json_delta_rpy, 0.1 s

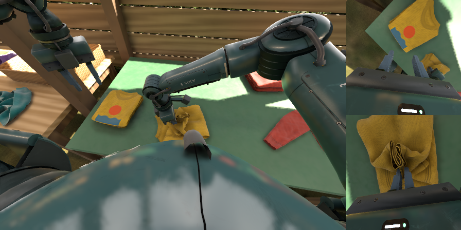R 381 48 39, 9 -29 -95, -96 -29 -1, 8. L 357 326 230, -1 0 -100, 64 -76 -1, 50. Base. Head 9 54. Camera 101 11 474, 58 9 -81, 15 -99 0

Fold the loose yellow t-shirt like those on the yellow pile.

{"right": {"position": {"x": -0.3, "y": -4.4, "z": 0.2}}, "left": {"position": {"x": -0.4, "y": -3.6, "z": 0.0}}, "base": {"forward": 0.0, "left": 4.8, "turn_left": 0.0}}
